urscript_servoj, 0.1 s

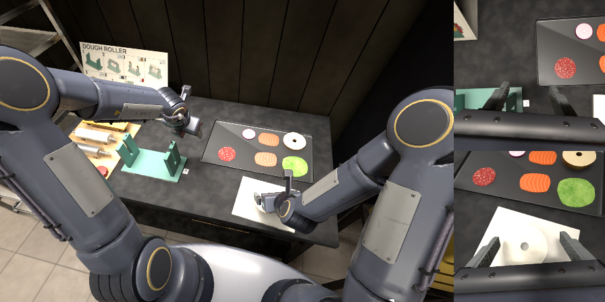R joints -19 46 2 141 26 -42 149, 386 -59 75, 58 20 -79, 33 -94 0, 105. L joints 11 21 9 112 131 -29 25, 500 264 179, 40 3 -91, -11 -99 -8, 69. Torso joints 494. Base. Camera 44 18 748, 58 14 -81, 24 -97 0
servoj([-0.3350, 0.7973, 0.0353, 2.4525, 0.4582, -0.7379, 2.6026]) # right
rq_move(11) # right
servoj([0.1876, 0.3696, 0.1532, 1.9550, 2.2847, -0.5107, 0.4412]) # left
rq_move(96) # left
set_torso([0.494])
set_base([0.000, 0.000, 0.0000])

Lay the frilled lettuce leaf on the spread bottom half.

servoj([-0.3902, 0.7519, -0.0254, 2.4067, 0.6130, -0.6723, 2.6083]) # right
rq_move(20) # right
servoj([0.1876, 0.3692, 0.1542, 1.9538, 2.2860, -0.5124, 0.4401]) # left
set_base([0.000, 0.000, -0.0001])
